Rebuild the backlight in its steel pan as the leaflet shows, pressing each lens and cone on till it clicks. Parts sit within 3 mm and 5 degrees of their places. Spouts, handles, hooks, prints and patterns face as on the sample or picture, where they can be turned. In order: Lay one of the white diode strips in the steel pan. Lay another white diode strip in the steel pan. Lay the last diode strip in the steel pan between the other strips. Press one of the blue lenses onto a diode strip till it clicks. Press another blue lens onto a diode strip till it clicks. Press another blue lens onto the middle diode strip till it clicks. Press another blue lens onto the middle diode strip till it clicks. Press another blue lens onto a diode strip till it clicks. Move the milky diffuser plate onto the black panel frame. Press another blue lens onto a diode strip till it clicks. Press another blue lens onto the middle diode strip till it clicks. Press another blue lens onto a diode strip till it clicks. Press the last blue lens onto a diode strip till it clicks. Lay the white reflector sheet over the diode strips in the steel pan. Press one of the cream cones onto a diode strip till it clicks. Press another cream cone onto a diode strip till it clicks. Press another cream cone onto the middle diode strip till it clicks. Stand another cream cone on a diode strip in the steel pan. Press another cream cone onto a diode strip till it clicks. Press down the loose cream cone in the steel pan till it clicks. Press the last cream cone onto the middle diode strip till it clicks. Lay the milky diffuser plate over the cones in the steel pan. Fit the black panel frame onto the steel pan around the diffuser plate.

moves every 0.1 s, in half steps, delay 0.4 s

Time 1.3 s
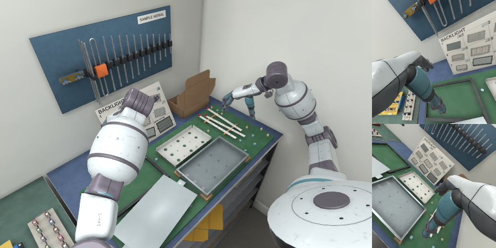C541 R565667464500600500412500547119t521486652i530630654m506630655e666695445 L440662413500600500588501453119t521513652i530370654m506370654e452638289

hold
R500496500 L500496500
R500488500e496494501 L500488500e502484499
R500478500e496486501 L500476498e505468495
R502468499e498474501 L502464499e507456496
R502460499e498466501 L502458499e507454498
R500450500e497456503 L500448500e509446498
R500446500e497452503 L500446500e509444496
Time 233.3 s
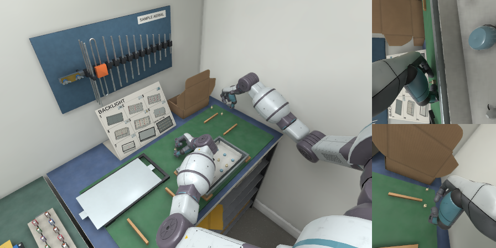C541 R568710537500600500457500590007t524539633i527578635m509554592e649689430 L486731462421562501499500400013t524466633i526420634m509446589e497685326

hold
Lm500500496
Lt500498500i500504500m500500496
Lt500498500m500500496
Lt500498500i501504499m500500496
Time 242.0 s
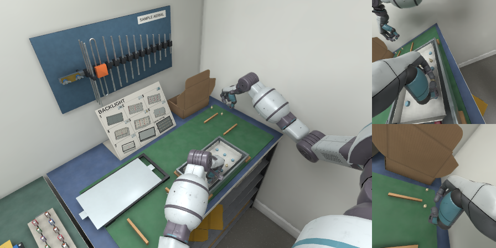C541 R568710537500600500457500590007t524539633i527578635m509554592e649689430 L537731417500600500443500418000t524456632i527428635m509445579e488694291

L500520500t503481491i502518490
L500526500
L500532500i502519489m500500499
L498532500
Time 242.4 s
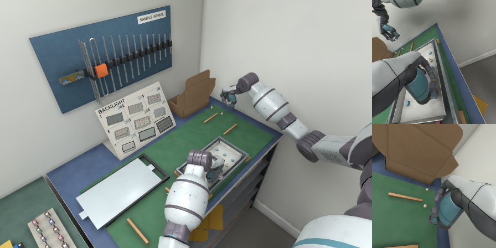C541 R568710537500600500457500590007t524539633i527578635m509554592e649689430 L536731417500600500443500418000t524456632i529429635m509444579e488694291

L498532500
hold
hold
L496518499
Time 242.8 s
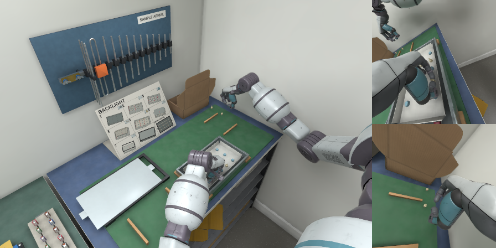C541 R568710536500600500457500590007t524539633i527578635m509554592e649689430 L537731417500600500443500418000t523456632i528429635m509444579e488694291

L496508499t503485494i503514493
L498502500t501495498i501505498
L498500500t500501500i499500500
L498500500i499499500
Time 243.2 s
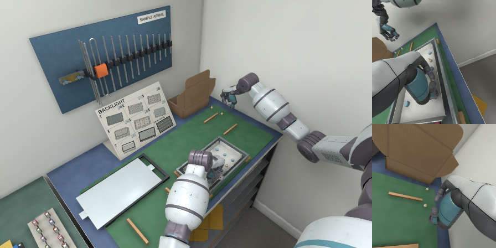C541 R568710536500600500457500590007t524539633i527578635m509554592e649690430 L537731417500600500443499418000t523456632i527429635m509444578e488694291

L498500500t500501500
Lt500501499i500499499
Lt500502499i500498499
L500500500
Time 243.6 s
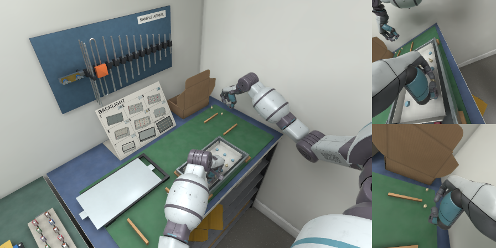C541 R568710537500600500457500590007t524539633i527578635m509554592e649690430 L537731417500600500443500418001t523457632i527428635m509444578e488695291

Lt500501500
Lt500500501i499498500m500501505
L502500500i499499501m500500507
L504498501t501500502i500499501m500501512
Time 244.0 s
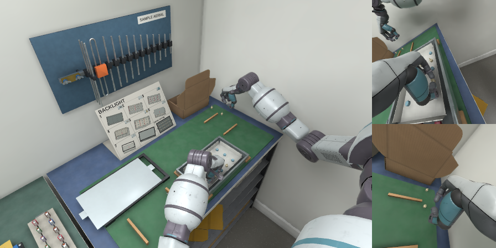C541 R568710537500600500457500590007t524539633i527578635m509554592e649689430 L536731417500600500443500418004t523459631i527426635m509444578e488694291

Lt501497501i501503500m500501510
Lt501495501i501505500
Li500505500
Lt500501500i500505500
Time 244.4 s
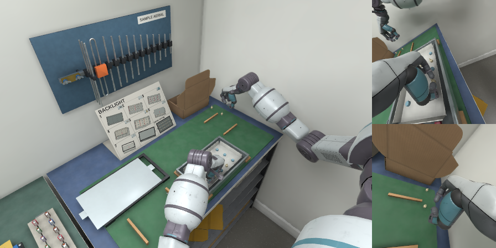C541 R568710537500600500457500590007t524539633i527578635m509554592e649689430 L537731417500600500443500418005t523459632i526424635m509445584e488694291

Lt500500499i500501499
Lt500498498i500502498m500500497
L500500500m500501496
L500496500t500497499
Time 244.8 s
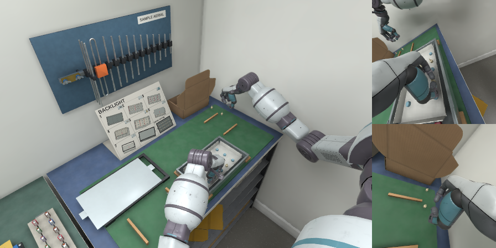C541 R568710537500600500457500590007t524539633i527578635m509554592e649689430 L537730417500600500443500418000t524456634i527428636m509446593e488694291

L500494500m500500496
Lm500500496
hold
Lm500499497
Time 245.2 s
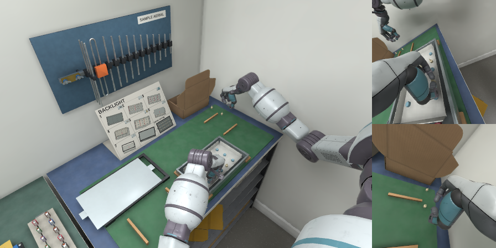C541 R568710537500600500457500590007t524539633i527578635m509554592e649689430 L537730417500600500443500418000t524457633i527429635m509446590e488694291

hold
L500496500500498500500t501497499i501503499m500499497
L500490500500496500500t501496499m500499497
L500488500500494500500m500499497
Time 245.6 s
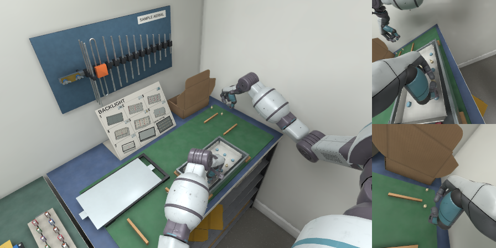C541 R568710537500600500457500590007t524539633i527578635m509554592e649689430 L537729417500600500443500418000t524456633i527429635m509446585e488694291

L500488500500492500500i500504499m500499497
L500490498500492500500i500504498
L500492498500492500500
L500500500500494500500i501505498
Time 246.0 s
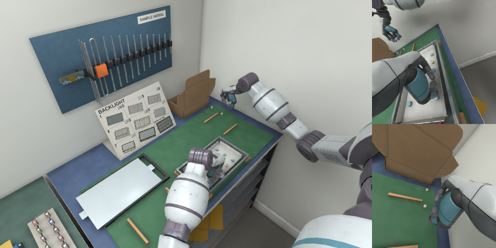C541 R568710537500600500457500590007t524539633i527578635m509554592e649689430 L537728417500600500445500417000t525456633i528429635m509445581e488694291

L500510500
L500516500
L500516500
L500516500
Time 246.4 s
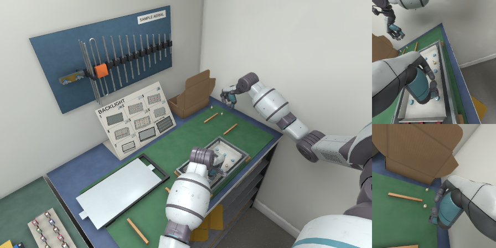C541 R568710537500600500457500590007t524539633i527578635m509554592e649689430 L537726417500600500450500414000t525456633i527429635m509444579e488694291

L500516500
L502512500
hold
hold
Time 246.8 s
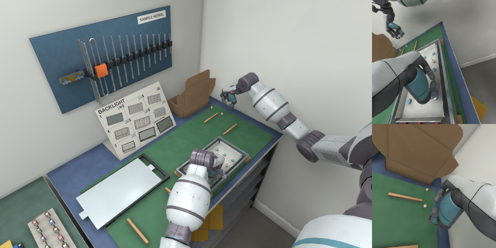C541 R568710537500600500457500590007t524539633i527578635m509554592e649689430 L537729417500600500450500413000t525456633i527429636m509444579e489695290

L500506500
hold
L500506500t501490496i502509495m500501502
L500508500t501485493i503513492
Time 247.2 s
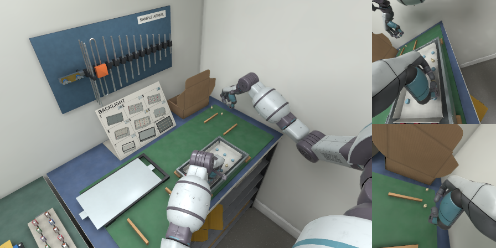C541 R568710537500600500457500590007t524539633i527578635m509554592e649689430 L537731417500600500450500413000t525456633i527429636m509444579e489696290

L500514500
L500520498t501485493i502514492
L502526499t502484493
L500530500i500515491
L500530500t503484493
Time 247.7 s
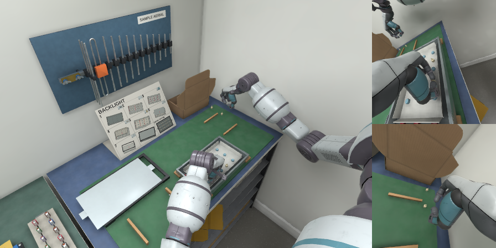C541 R568710537500600500457500590007t524539633i527578635m509554592e649689430 L537731417500600500450500413000t525456633i528429635m509445581e489696290

L500530502
Lt504483493i504517490
hold
hold
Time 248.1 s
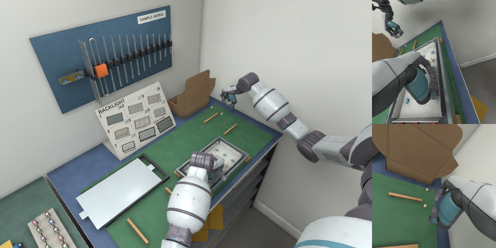C541 R568710536500600500457500590007t524539633i527578635m509554592e649689430 L537731417500600501450501413000t523455631i529429636m509445581e490696289

L498520501t503484495i503515492m500499498
L498508501t503487496i502512494
L498502501t503490497i502510495
L498500501t503492498i502509496m500500499
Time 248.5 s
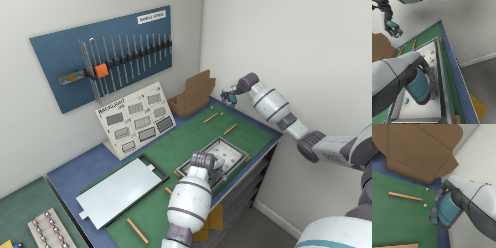C541 R568710536500600500457500590007t524539633i527578635m509554592e649690430 L537732417500600500450500413000t523456631i527429635m509445581e490696290

L500498502t502493499i502507497
L500496500t501494499i501507497
L500496500t501495499i501506497
Li500505497
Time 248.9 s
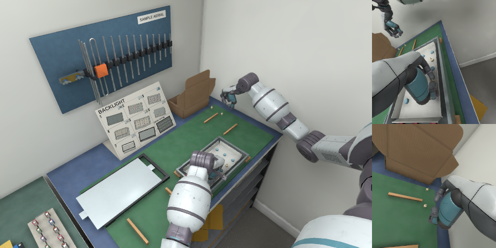C541 R568710537500600500457500590007t524539633i527578635m509554592e649690430 L537731417500600500450500413000t523456632i527429636m509444579e489696290

Lt500498499i500503498m500500501
Lm500501503
Lm500501505
hold
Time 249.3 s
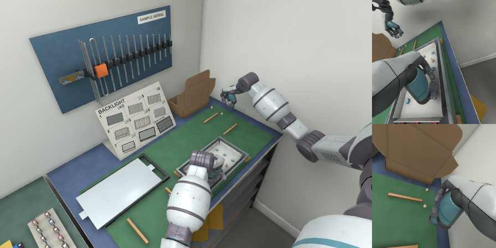C541 R568710537500600500457500590007t524539633i527578635m509554592e649689430 L537730417500600500450500413000t524456633i527429636m509444579e489696290

L500500500m500500503
hold
L500498500
hold
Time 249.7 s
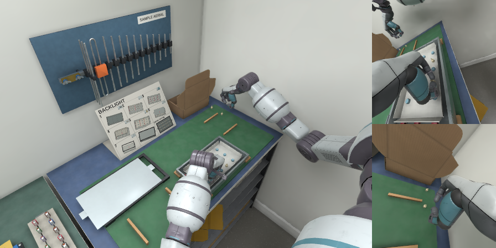C541 R568710537500600500457500590007t524539633i527578635m509554592e649689430 L537730417500600500450500413000t524456633i527429636m509445583e489696290

hold
hold
hold
L500486500
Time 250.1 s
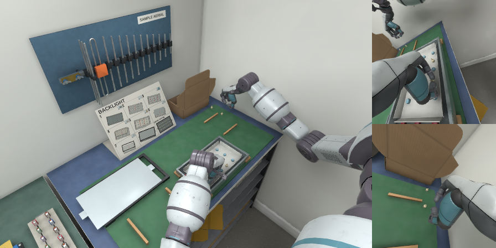C541 R568710537500600500457500590007t524539633i527578635m509554592e649689430 L537730417500600500450500413000t523456633i527429636m509445584e489696290

L500472500
L500468500
L500476500
L500496500
L500518500
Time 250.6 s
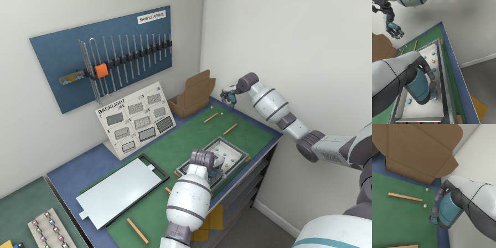C541 R568710537500600500457500590007t524539633i527578635m509554592e649689430 L537728417500600500450500413000t523456633i527429636m509445584e489695290

L500528500
L500526500
L500522500
L500516500i500502499
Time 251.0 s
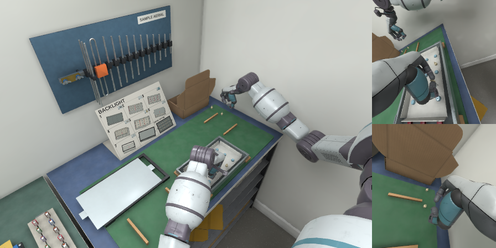C541 R568710537500600500457500590007t524539633i527578635m509554592e649689430 L537725417500600500450500413000t523456633i527429636m509445584e488694291

L500508500t500499500i500501500
Lt500501500i500499500
hold
Lt500501500i500499500
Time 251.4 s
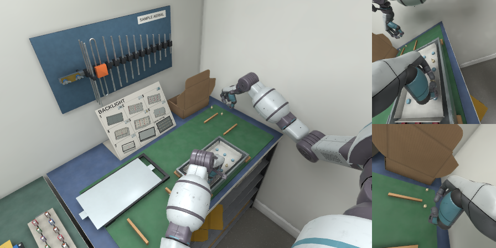C541 R568710537500600500457500590007t524539633i527578635m509554592e649689430 L537730417500600500450500413000t523456633i527429636m509445584e489696290

Lt500501500i500499500
Lt500504500i499497500
Lt500505500i499496500
Lt500503500i499496500m500500502
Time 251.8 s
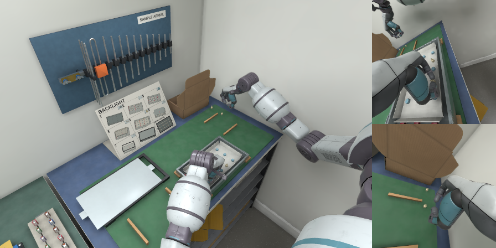C541 R568710537500600500457500590007t524539633i527578635m509554592e649689430 L537730417500600500450500413001t523458633i527428636m509445585e489696290

Lt501500500i500498499m500501505
Li500499499m500501506
Lm500500505
hold
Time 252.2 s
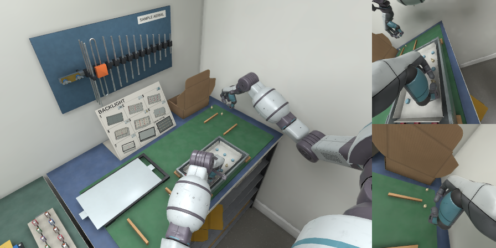C541 R568710537500600500457500590007t524539633i527578635m509554592e649689430 L537730417500600500450500413007t523461633i526424636m509445585e489696290

Lm500500502
hold
hold
hold
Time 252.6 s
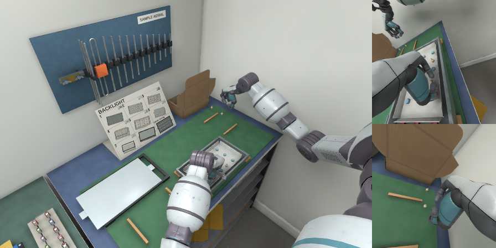C541 R568710537500600500457500590007t524539633i527578635m509554592e649689430 L537730417500600500450500413007t524461633i526422635m509446591e489696290

L500500502t500499500i500502500
Lt500495500i501505500
hold
Li501505500
Lt500502500i500505500
Li500505500
Lt500497498i500503498
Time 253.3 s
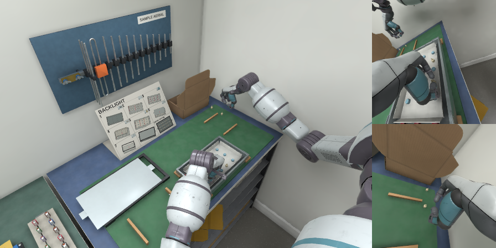C541 R568710537500600500457500590007t524539633i527578635m509554592e649689430 L537730417500600500450500413002t524458633i527426635m509446592e489696290

Lm500500498
L498502500t501495499i501503498
L498504500m500500497
L500508500t501496499i501504498
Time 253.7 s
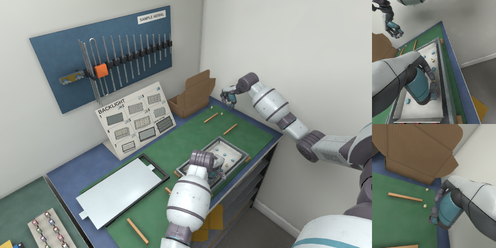C541 R568710537500600500457500590007t524539633i527578635m509554592e649689430 L537730417500600500450500413000t524459633i527430636m509446592e489696290

L500516498t500495499i500505498m500500498
L500522498
L500530500t500494499i501506498m500500498
L500534500t501493498
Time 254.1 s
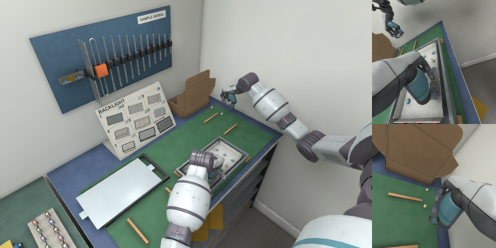C541 R568710537500600500457500590007t524539633i527578635m509554592e649689430 L537730417500600500450500413000t524457633i528430635m509446590e489696290

L498530500
Li501507497m500500499
Lt501491498i501508497m500500498
hold
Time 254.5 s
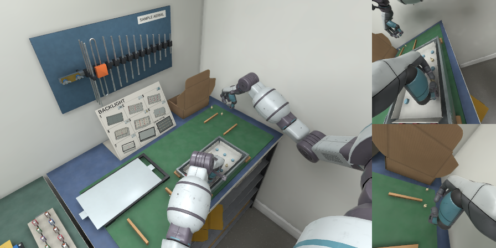C541 R568710536500600500457500590007t524539633i527578635m509554592e649689430 L537732417500600500450500413000t524457633i527430635m509446588e490696290

L498528500t502490497i502509496
L498518500
L498508500t501492497i501507497
L498502500t500498499i500503499
L498500500t500501500i499500500
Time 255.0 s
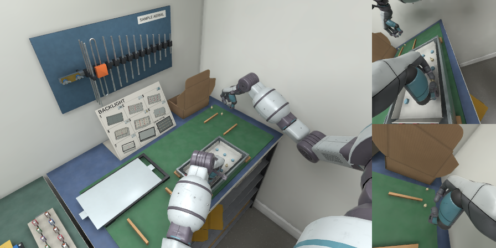C541 R568710536500600500457500590007t524539633i527578635m509554592e649690430 L537732417499600499450499413000t523457632i527430635m509446586e490696290

L498498500t500501500
Lt500501500i500499499
Lt500501500i500499499
Lt500503500i500497500
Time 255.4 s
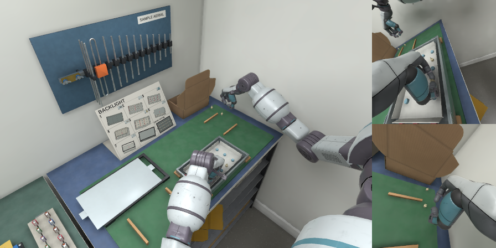C541 R568710537500600500457500590007t524539633i527578635m509554592e649690430 L537732417500600499450499413000t524457632i527430635m509446585e490696290

Lt500504500i500496500
hold
Lt500501500i499497500m500500502
hold
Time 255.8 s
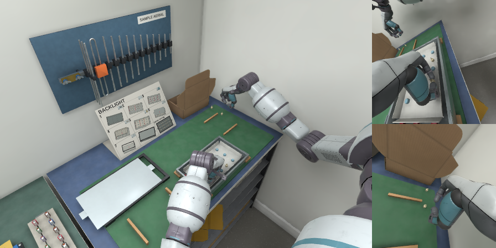C541 R568710537500600500457500590007t524539633i527578635m509554592e649689430 L537731417500600500450500413002t524459632i527428635m509446585e489696290

Lm500500502
L500504498
hold
hold
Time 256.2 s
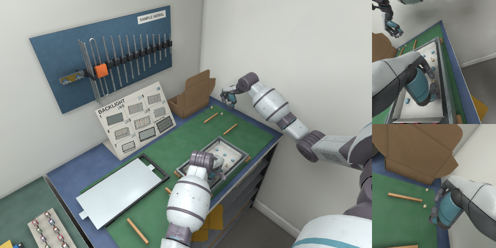C541 R568710537500600500457500590007t524539633i527578635m509554592e649689430 L537731417500600500450500413007t524462632i526423635m509446586e489696290

R499510504500504500500t500501500i500499500 L500484500
R496520509500510500500t500502500 L500462500
R492532517500518500500t500501500 L496434499500496500500t500499501m500500502
R489542520500522500500t500502499i500499499 L489420493500492500500m500500503
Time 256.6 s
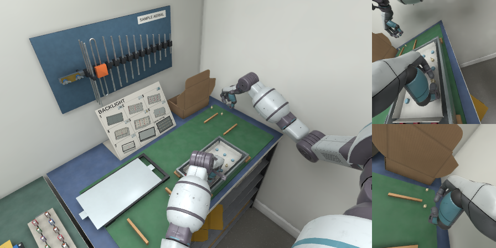C541 R568710537500600500457500590007t524539633i527578635m509554592e649689430 L537731417500600500450500413007t523462632i526423635m509446588e489696289

R488546522500524498500t499500500i500499500 L470424480500484500500m500500504
R489542520502522499500 L455442466498476500500
R492530515502518499500i500500501 L443468457498468500500
R496520509502512500500 L437490454500464500500
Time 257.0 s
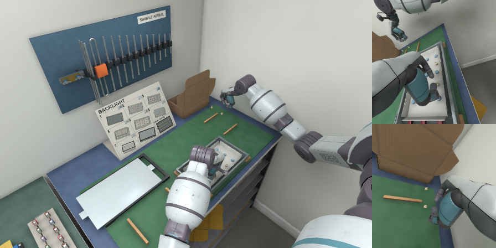C541 R567715539500600499466500594005t525540633i527577635m509554592e646690429 L536721417500600500452500412007t524462633i526423635m509446589e488694291

R499512506 L437502454500462500500m499500501
R500504502500502500500 L437502454500464500500t501500500
L437502454500464500500
L435502453498462500500
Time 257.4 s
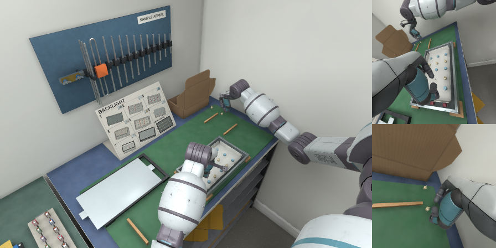C541 R565723543500600499481501598005t524540633i527576635m509554592e639691428 L526710409500600500470500404006t524461633i526423635m509446592e483691285

L435502453498462501500
L437502456500464502500
L437500456500464502500e497492446
L435500453500462502500
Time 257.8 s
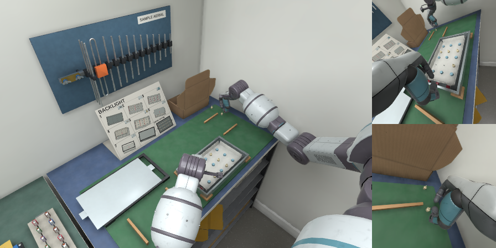C541 R565724544500600499482500598005t524540633i527576636m509554592e638691428 L512710398501600500498500400006t524461633i526423635m508446593e482692269

L437502454498462500500
R500502500500500498500 L437504454498464500500
L435502455500464502500
L437500456500464502500
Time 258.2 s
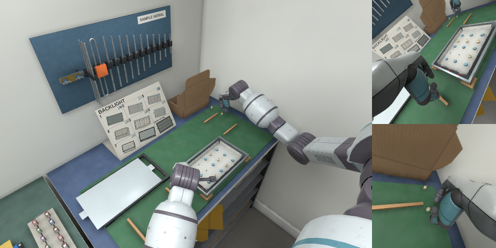C541 R565724544500600500482500598005t524540633i527576636m509554592e638691428 L498710388500600501527500404006t524461633i526423635m508446593e482691257

L441502457498464501500
L446502460498468501500
L458500469500476502500
L474500481500484500500
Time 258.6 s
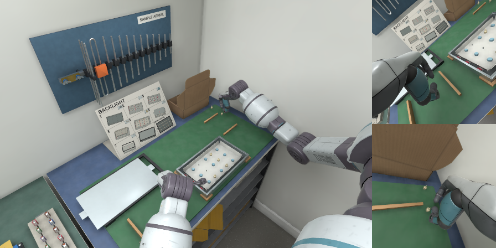C541 R564724544500600500482500598005t524540633i527576636m509554592e638691428 L484710378500600501552500415006t524461633i526423635m508446593e483690247

L488502491
L497502497498498501500
L500500500
hold
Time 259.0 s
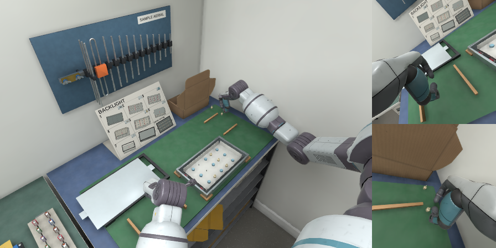C541 R565724544500600500482500598005t524540633i527576636m509554592e638691428 L473710370500600501569500428006t524461633i526423635m508446593e484689240

hold
hold
hold
L500498502
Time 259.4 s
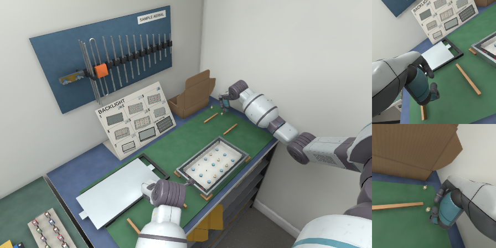C541 R565724544500600500482500598005t524540633i527576636m509554592e638691428 L472710369500600500571500430006t524461633i526423635m508446593e484689240

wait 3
R498514493t501498500i500502500
R493528488
R494534490t500499500
R497532495
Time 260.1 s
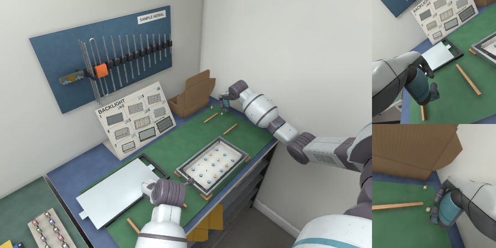C541 R565724544500600500482500598005t524540633i527576636m509554592e638691428 L472710370500600500571500429006t524461633i526423635m508446593e484689240

R499530498
R499526498
R500512500
R500506500
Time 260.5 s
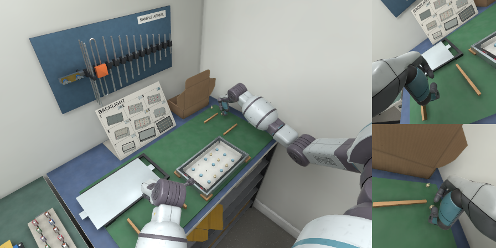C541 R564728542501600500482500598007t524539633i527578636m509554592e638693427 L472710369500600500571500429006t524461633i526423635m508446593e484689240

L500502500
Ri499500501
hold
R500500500i499501501
